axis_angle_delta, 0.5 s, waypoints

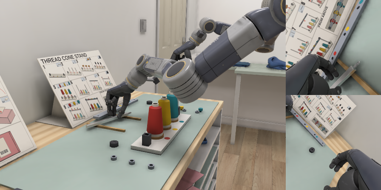R 489 -290 169, 0 0 -100, 98 19 0, 41, tips 15 19 125, 24 75 125, 6 75 125, -10 40 66, -21 39 60. L 634 85 32, 11 33 -94, -95 32 0, 21, tips 15 -29 124, 24 -64 126, 6 -65 125, -10 -41 66, -22 -39 60. Base. Camera 117 961 372, 40 -88 -25, -91 -42 0

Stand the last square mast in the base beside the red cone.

right position: 0.0 0.0 0.0; gripper: 4.1; thumb: 0.0 0.0 0.0; index: 0.0 0.0 -0.1; middle: 0.0 0.0 0.0; ring: 0.0 0.0 0.1; little: 0.0 -0.1 0.0
left position: 0.0 0.0 -0.6; rotation: -0.28 -0.35 -0.89 0.2; gripper: 0.0; thumb: 0.0 -0.6 0.0; index: 0.0 0.9 -0.1; middle: 0.0 1.0 0.0; ring: 0.0 0.0 0.0; little: 0.0 0.0 0.0
base: 0.0 0.0 0.0
